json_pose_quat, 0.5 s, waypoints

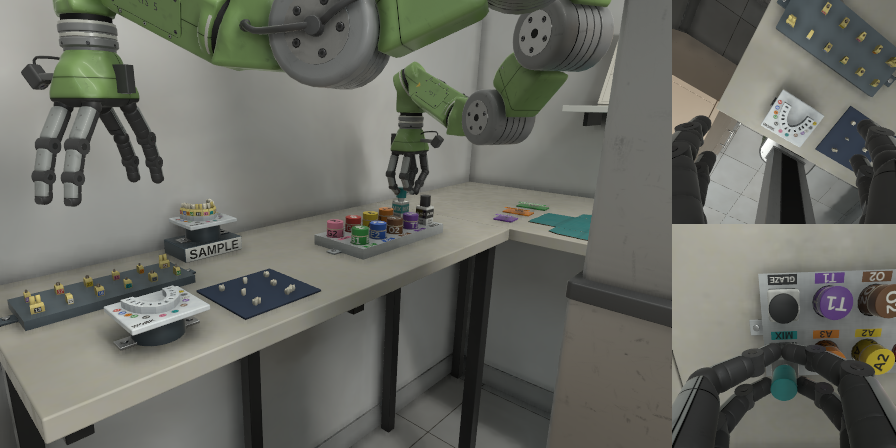R 483 -371 97, 0 0 -100, 0 100 0, 0, tips 18 -9 143, 18 6 141, -18 17 146, -18 -18 146. L 402 351 208, 0 0 -100, 52 -85 0, 126, tips 18 74 147, 18 -74 147, -18 -74 147, -18 74 147. Base. Camera -185 546 304, 68 -68 -26, -71 -71 1
{"right": {"position": [0.483, -0.371, 0.097], "rotation": [0.000, -0.001, -1.000, -0.001], "gripper": 0.000, "thumb": [0.018, -0.009, 0.143], "index": [0.018, 0.006, 0.141], "middle": [-0.018, 0.017, 0.146], "ring": [-0.018, -0.018, 0.146]}, "left": {"position": [0.402, 0.351, 0.208], "rotation": [0.001, 0.962, 0.271, -0.003], "gripper": 0.126, "thumb": [0.018, 0.074, 0.147], "index": [0.018, -0.074, 0.147], "middle": [-0.018, -0.074, 0.147], "ring": [-0.018, 0.074, 0.147]}, "base": [0.000, 0.000, 0.000]}

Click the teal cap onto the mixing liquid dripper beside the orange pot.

{"right": {"position": [0.483, -0.371, 0.088], "rotation": [0.000, -0.001, -1.000, 0.000], "gripper": 0.021, "thumb": [0.018, -0.020, 0.146], "index": [0.018, 0.020, 0.146], "middle": [-0.018, 0.020, 0.146], "ring": [-0.018, -0.020, 0.146]}, "left": {"rotation": [0.001, 0.962, 0.271, -0.002]}}
